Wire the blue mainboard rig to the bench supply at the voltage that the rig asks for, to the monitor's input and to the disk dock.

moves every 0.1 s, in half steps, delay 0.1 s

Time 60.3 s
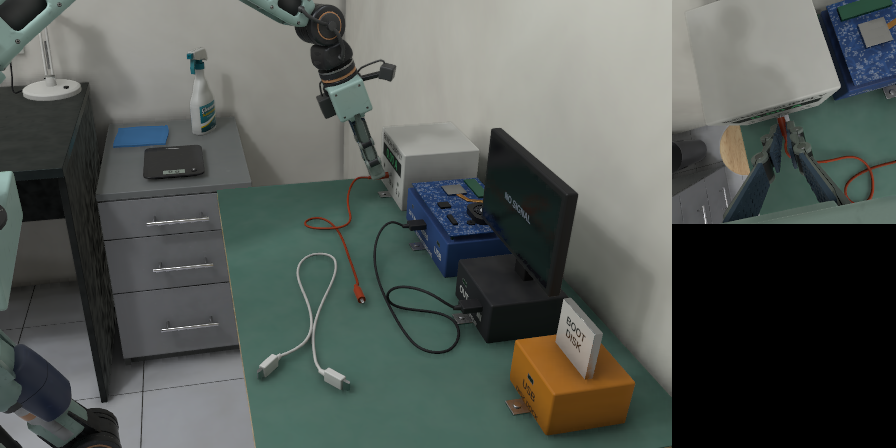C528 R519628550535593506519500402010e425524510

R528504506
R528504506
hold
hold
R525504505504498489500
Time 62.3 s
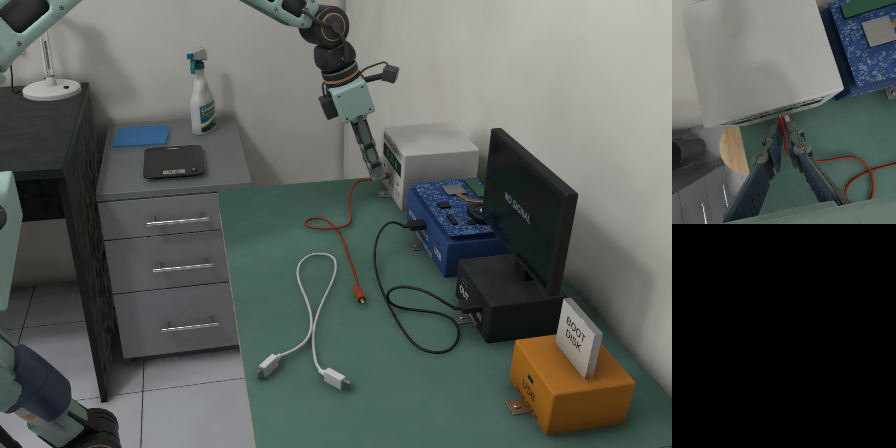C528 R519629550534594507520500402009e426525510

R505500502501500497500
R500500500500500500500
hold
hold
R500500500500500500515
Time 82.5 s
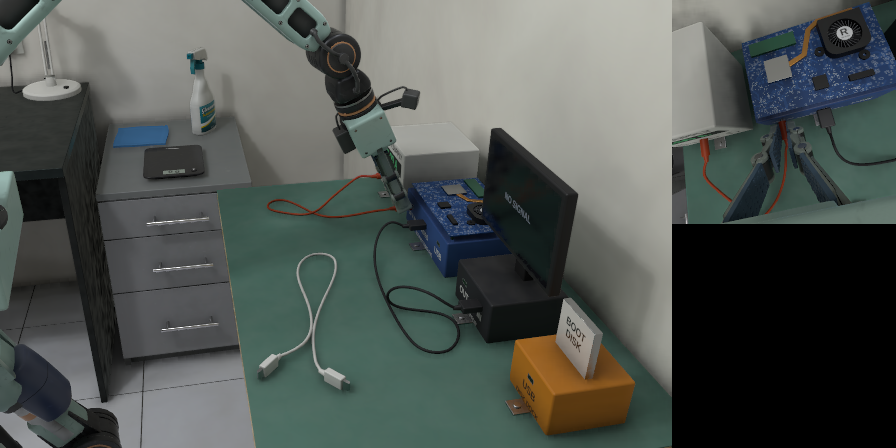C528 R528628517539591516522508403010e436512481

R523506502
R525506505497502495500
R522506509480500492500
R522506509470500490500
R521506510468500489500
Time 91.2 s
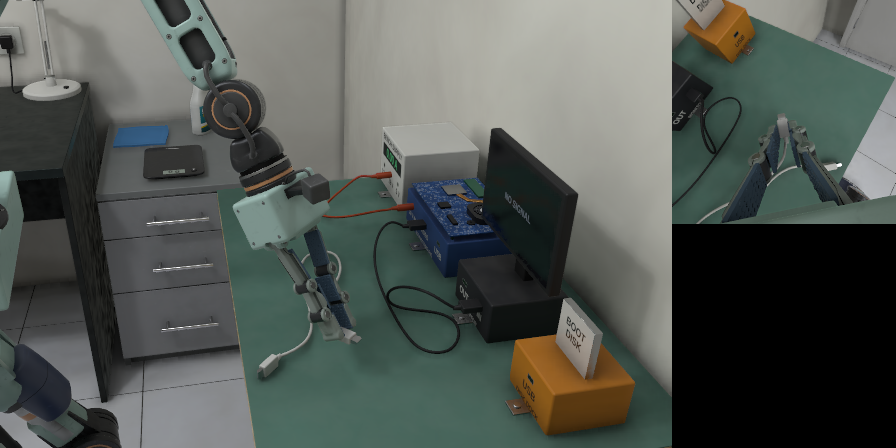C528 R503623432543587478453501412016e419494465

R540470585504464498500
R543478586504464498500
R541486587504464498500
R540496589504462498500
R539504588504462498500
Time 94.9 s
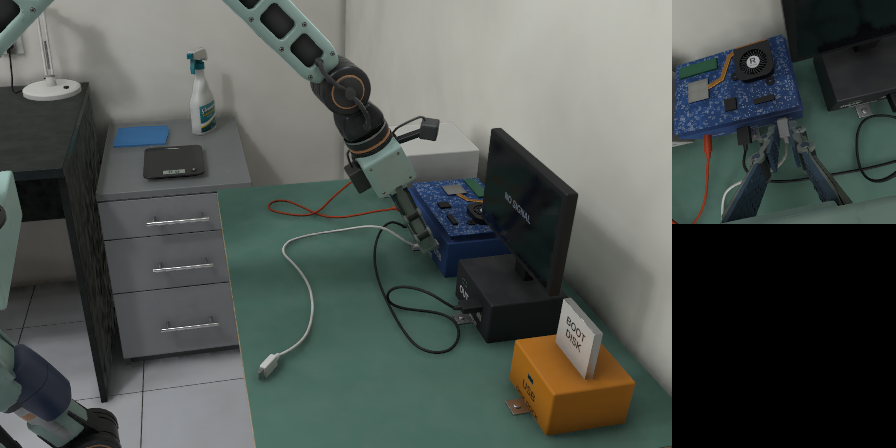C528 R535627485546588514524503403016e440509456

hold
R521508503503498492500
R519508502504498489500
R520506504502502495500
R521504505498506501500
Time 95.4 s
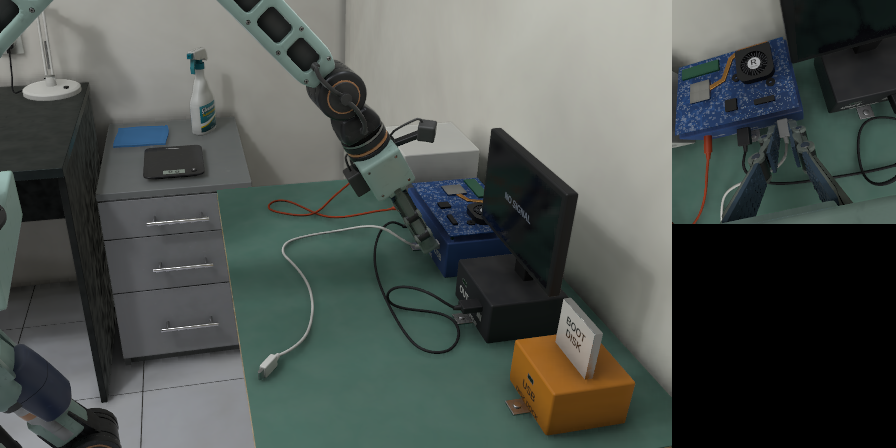C528 R535628485548586515524504403016e439509456

R522504504499502503500
R521504503499496503500
hold
R520506504502500495500
hold
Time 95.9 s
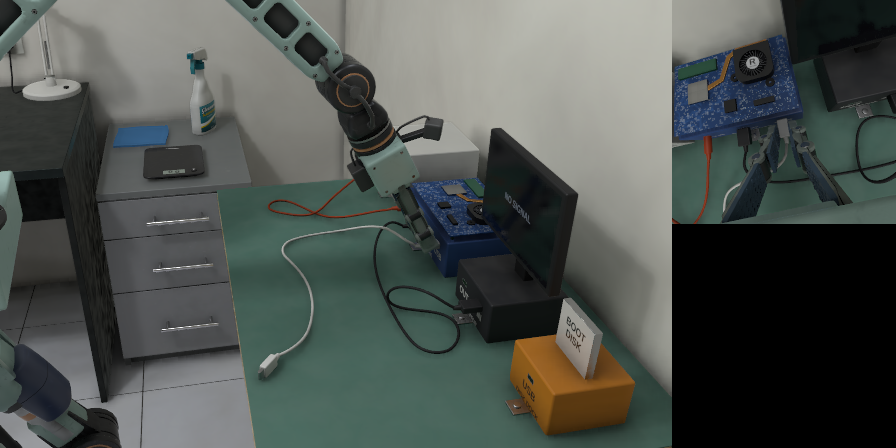C528 R535627485545588514524504403016e440510456

R520506504502500495500
hold
R520506504500500496500
hold
hold
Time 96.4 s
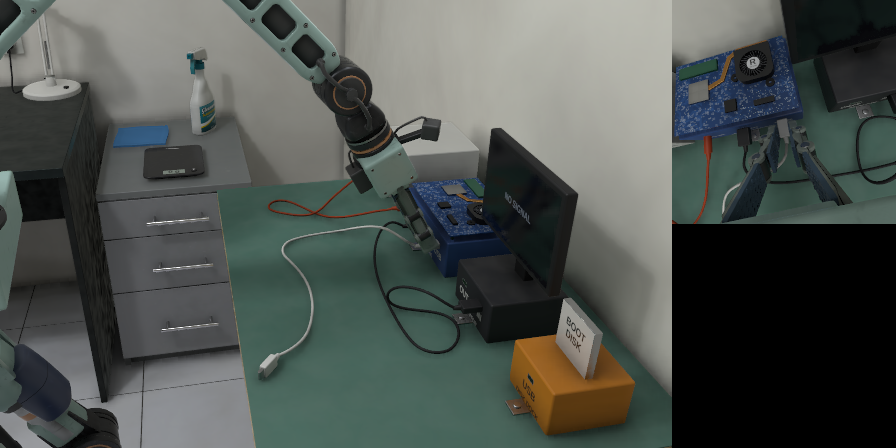C528 R535627485546588515524504403016e440510456

R514504502
R509504500
R503502501
R497502499
R497500499
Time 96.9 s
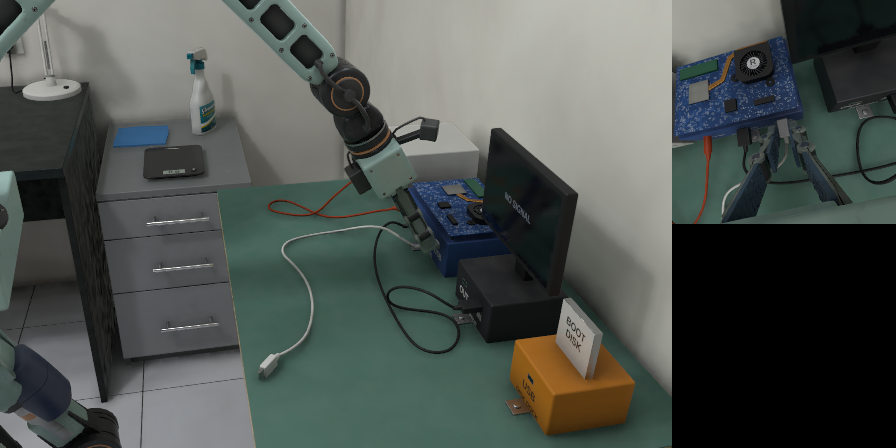C528 R535627485547587515524504403016e439509456

hold
R497500499
hold
R497500499500500500510
R497500499500500500508
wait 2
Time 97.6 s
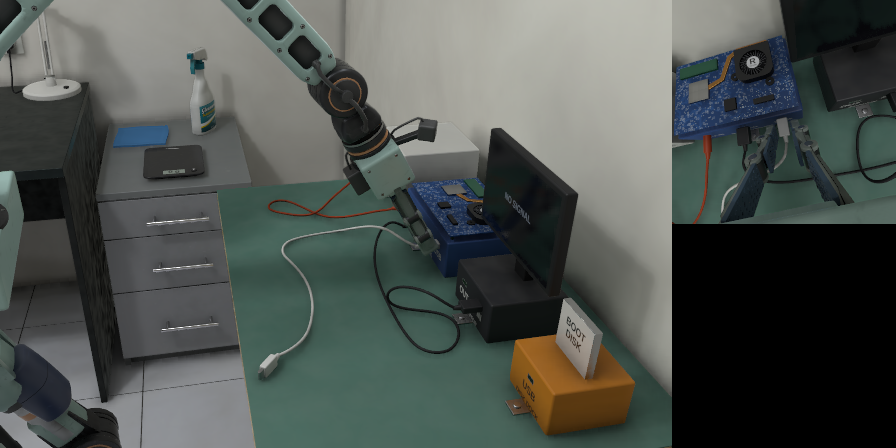C528 R534627485547587515524503403024e439508456

hold
R496494497
R492488497
R486478494503504501500
R480472487503510501500
R475470481504518503500
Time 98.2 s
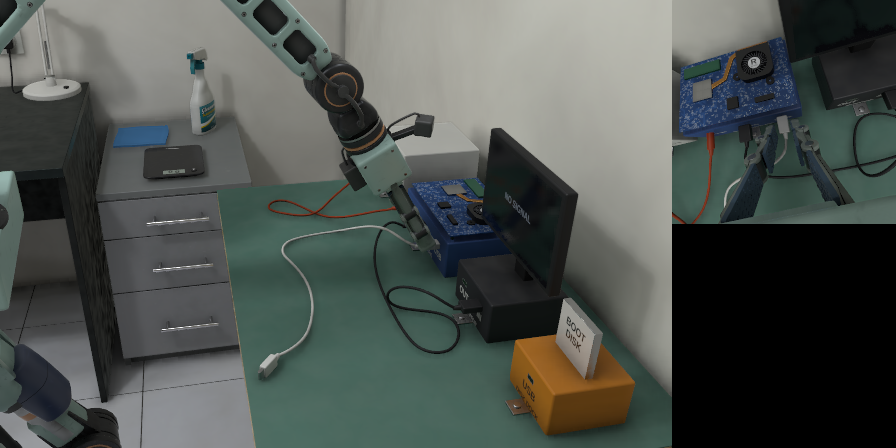C528 R533625484547587515523504403024e436506455

R471474479505524502500
R471480474506530504500
R472486471506534504500
R470488470508536503500
R470490470508536503500
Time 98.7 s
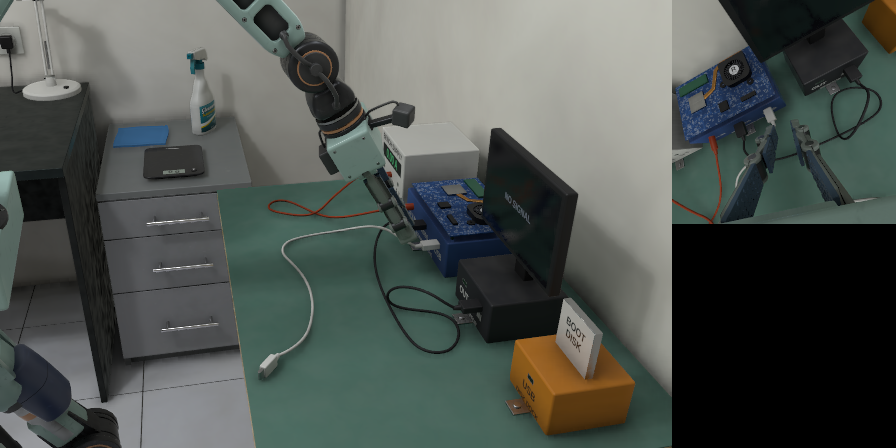C528 R524618477548587507495511401024e426498461

R471492470508536503500
R472494471507536501500
R470492470507534501500
R470494470507534501500
R471494470508536498500
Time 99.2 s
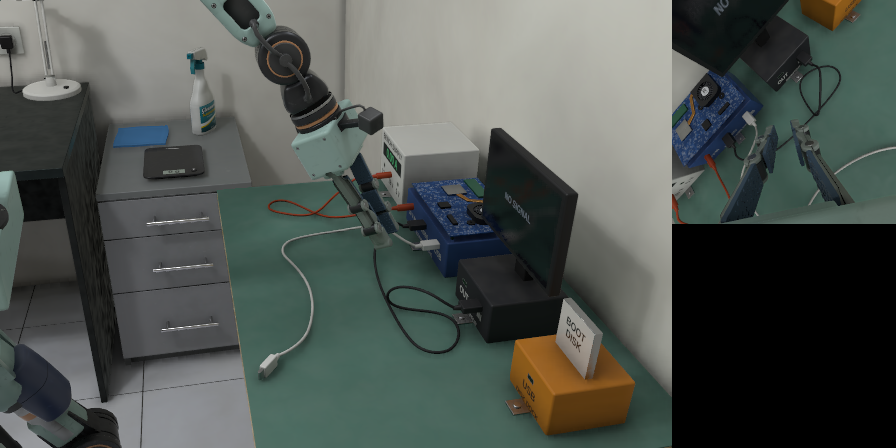C528 R517616470548588499466518408024e420495466

R471496472508536498500
R470496470508534498500
R471498470505534497500
R471500470505536497500
R470500470507536496500
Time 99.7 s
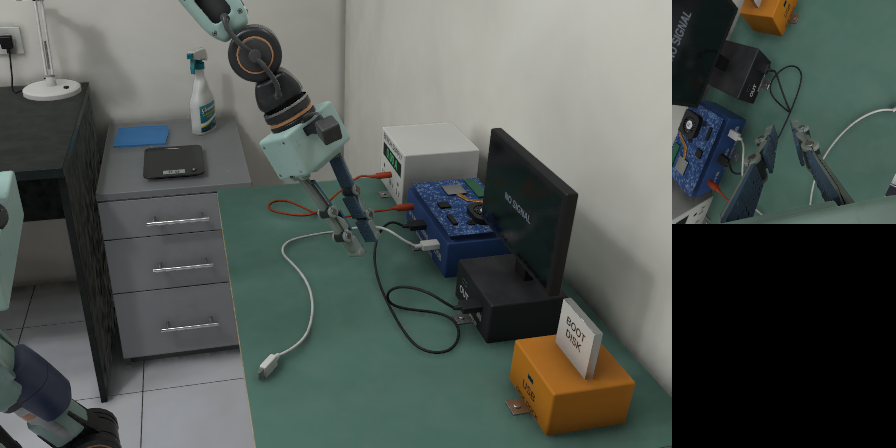C528 R509615461548587490438526426024e413493473

R469500469507536496500
R469500469506536495500
R470502470506536495500
R469502469505536493500
R471504468504536494500
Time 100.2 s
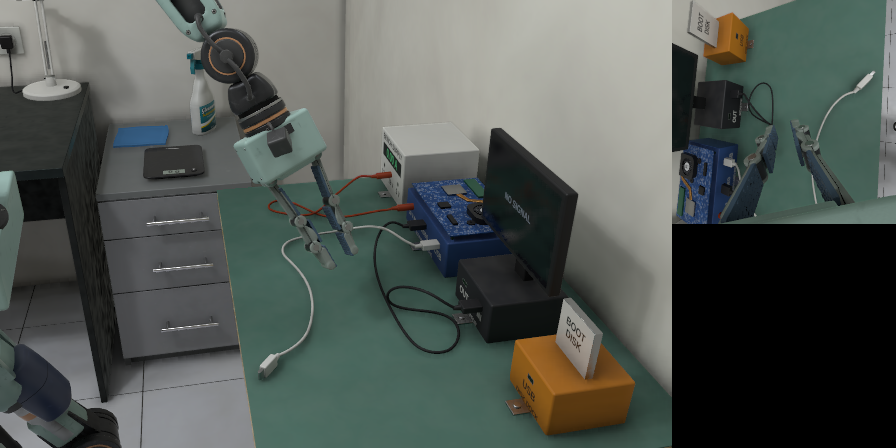C528 R500615453546586480418533453024e408492480

R470504470504536494500
R470506470504536494500
R469506469504536491500
R469508469503536492500
R470508470503536492500
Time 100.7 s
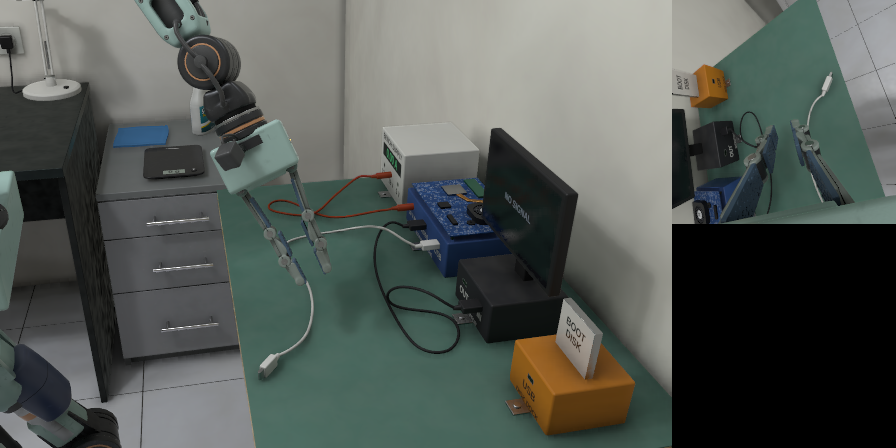C528 R491617443543584468410542489024e404496493

R470508470503536492500
R469510469500534491500
R469512469500534491500
R470514470500536491500
R470518470498534492500
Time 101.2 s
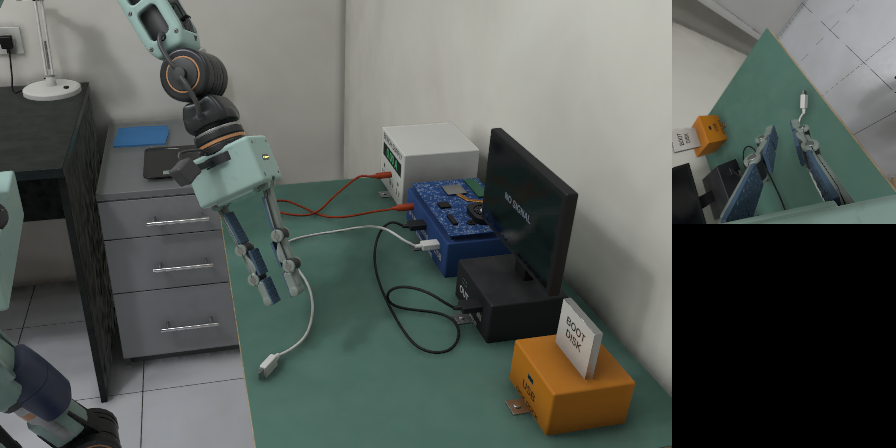C528 R482620435537582456415549519024e404504505

R471522474499530494500
R478528478500524496500
R486532485500516496500
R492528493499508498500
R497518499
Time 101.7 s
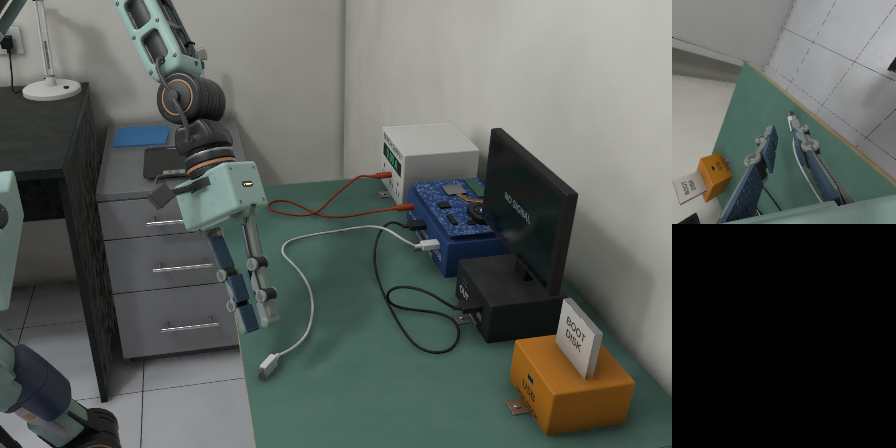C528 R476627429530580448424553537024e408511510

R500508500500500500500
hold
hold
R504506498504502507494
R509512496506502513500
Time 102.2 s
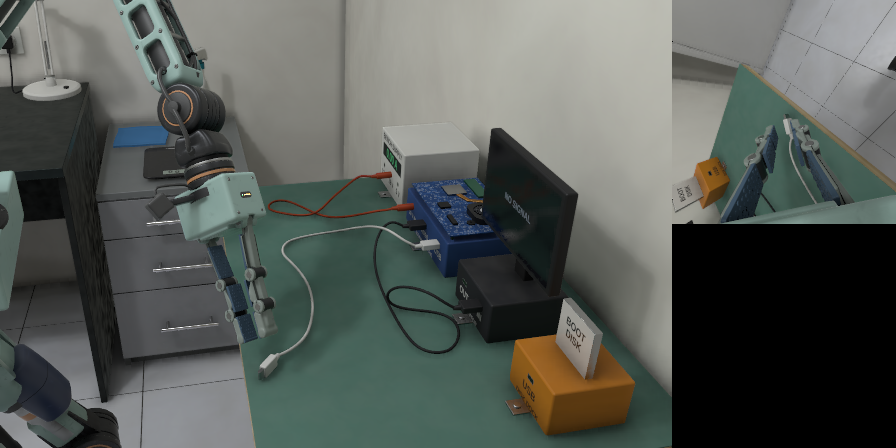C528 R476629429529580447424553538024e411513510

R511520495507500514500e535492467
R505526497508500512500e537494466
R502526499505500506500e528502479
R500522500
R504512500499500498500
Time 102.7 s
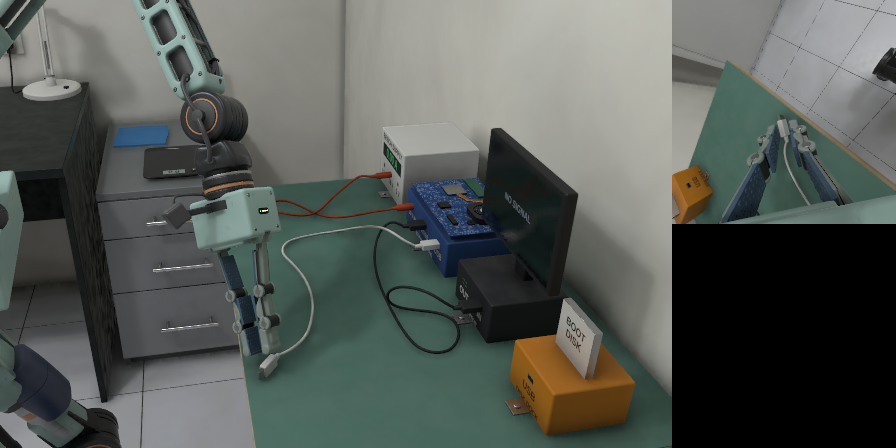C528 R478634428521585452420543541018e418513505

R507506496497500495500
R513506494500500500500
R514506493504500509500
R515508490509500518500
R512508492512500525500
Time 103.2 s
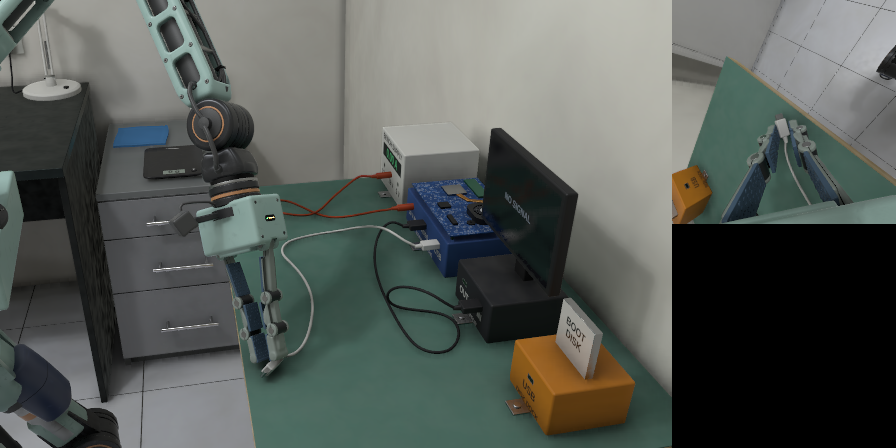C528 R481636427519586452419541542019e423514502

R510504493514500529500
R511504495517500530500
R509504496517500530500
R507504496516500528500
R505502497512500523500
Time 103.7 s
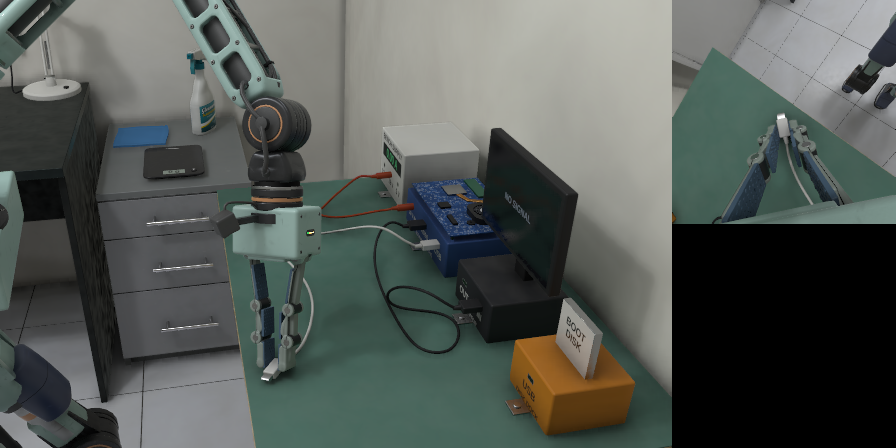C528 R483637426494594465412512545018e435516490

R503500496508500516500
R502502499504500509500
hold
hold
hold
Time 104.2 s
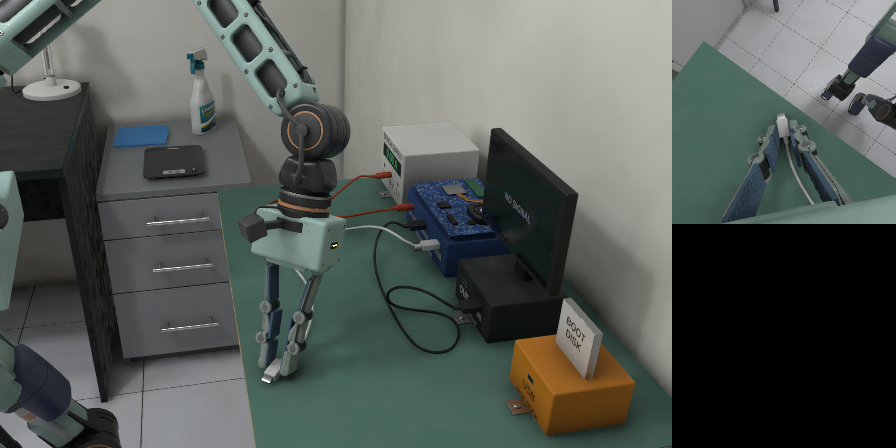C528 R484638425484594470411499546018e439518487

R500498500500500500482
hold
hold
hold
hold
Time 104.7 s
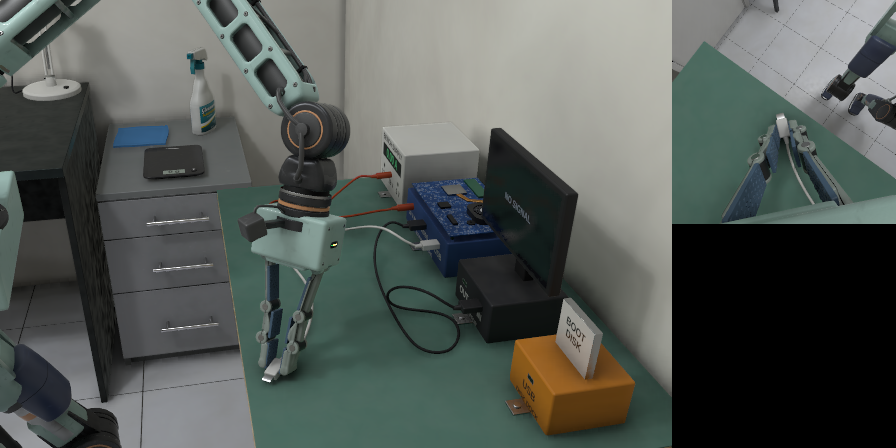C528 R484637425484594470411499546017e439518487

hold
hold
R500494500
R502484499
R505472497500494500500
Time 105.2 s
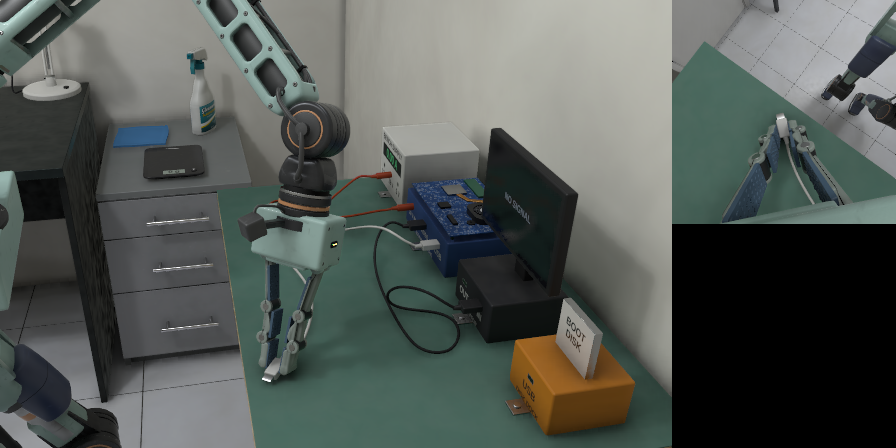C528 R484636425484594470411500546016e438517487

R512466496500486500500
R520468495498478501500
R527470491498472501500
R530474489498468501500
R532476488498464501500
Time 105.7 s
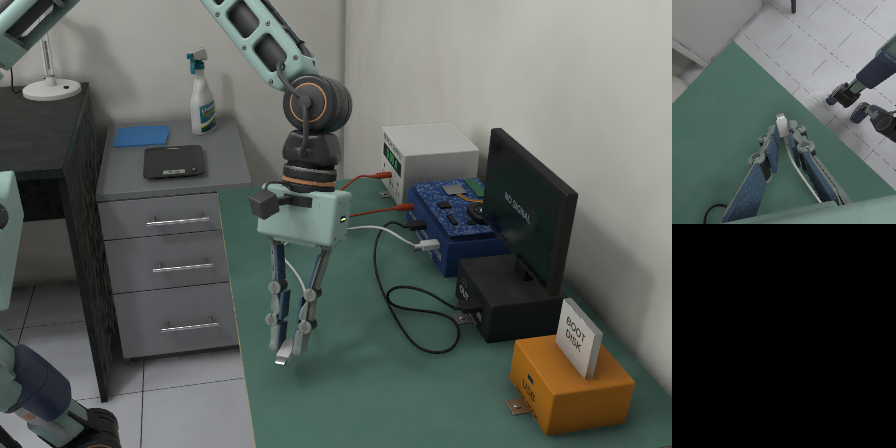C528 R489628423490594467404500528016e434513485

R535478489498462501500
R536480491497464499500
R533482490497464499500
R533482490497464499500
R532482488497464499500
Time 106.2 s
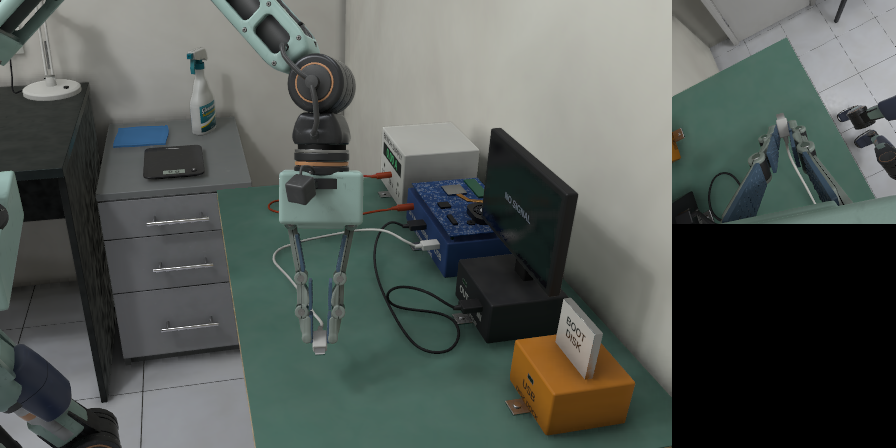C528 R499622421502593463400500493016e432508481

R535484489498464501500
R535488489497464499500
R533490490497464499500
R533490490497464499500
R533492490499464498500
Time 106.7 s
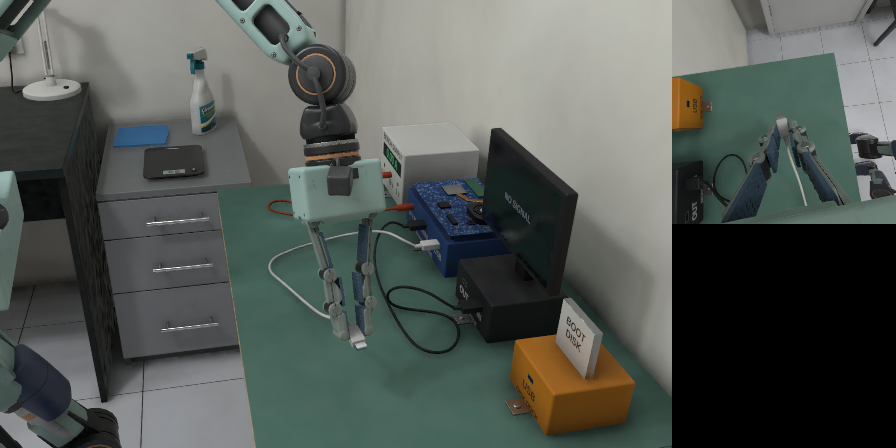C528 R508618418515592464409499460016e432505474

R535496489499462498500
R535496489499464498500
R533496490499464498500
R531498491499464498500
R533500490499464498500
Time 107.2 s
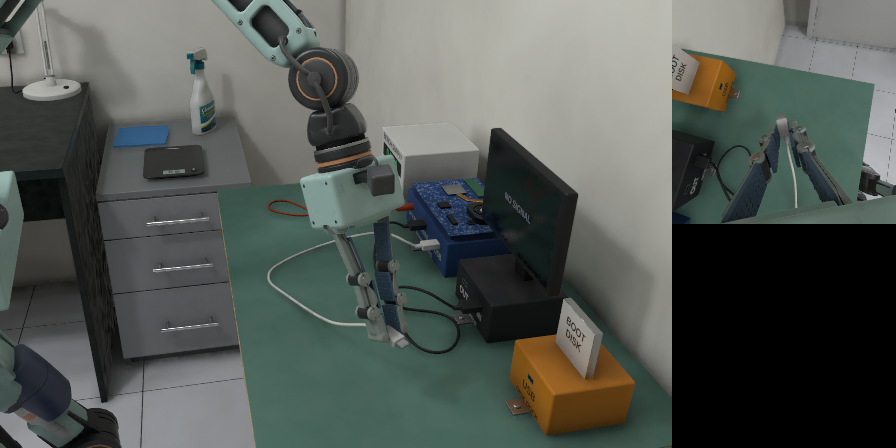C528 R517617415528591470428499431016e432503463

R533500490499464498500
R533502490499462498500
R533504490498462496500
R533506490498464496500
R534508492501464497500
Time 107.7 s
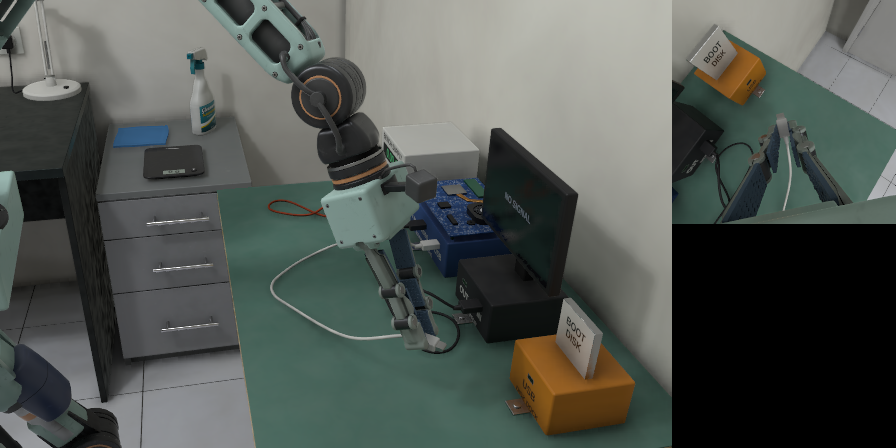C528 R527617412539590480456499410016e433503449

R534510492501464497500
R533512490501464497500
R531514491501462497500
R533516490500462496500
R533522490500464496500
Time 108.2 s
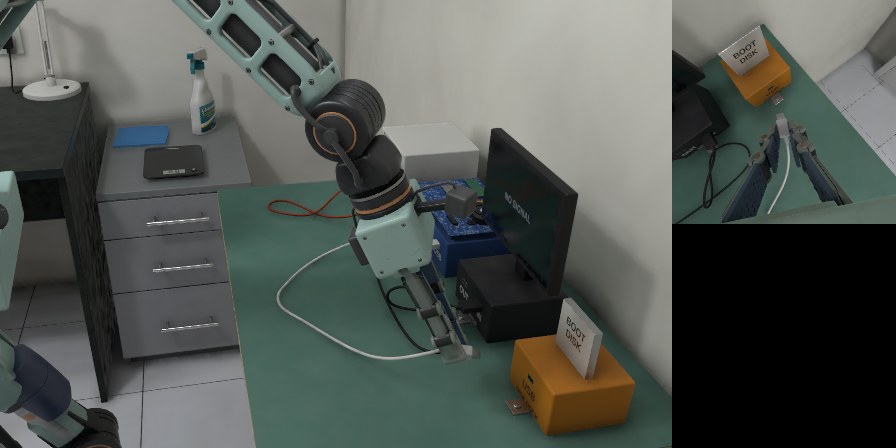C528 R536620410545589494489499401016e435509430

R532528493501464497500
R530530492501466497500
R525528492501470497500
R518520496501480497500
R510514497499488498500
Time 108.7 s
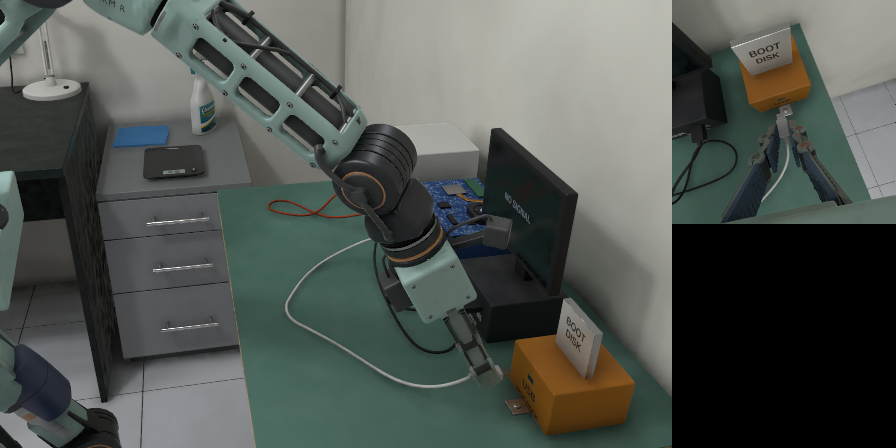C528 R544627407546588509520499402016e439520415

R504506500
hold
hold
hold
hold
R509500496497502499500
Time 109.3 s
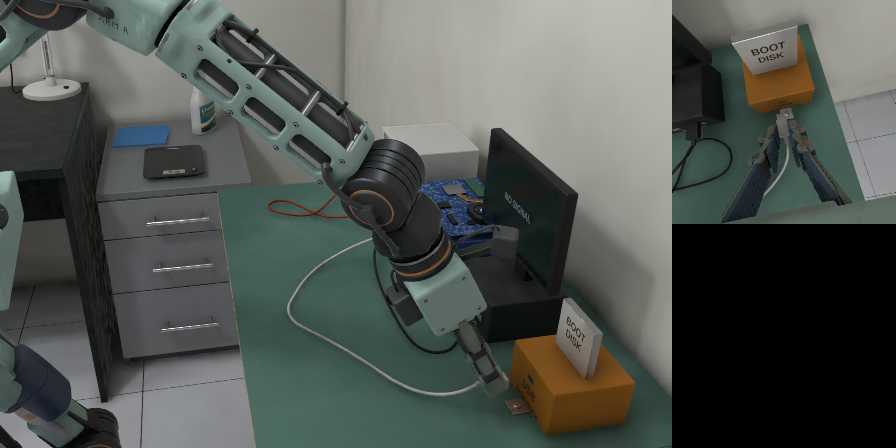C528 R545629407547588510523499403016e439521415

R517500494495504498500
R518500496495504498500
R517498498
R513498500
R512500501
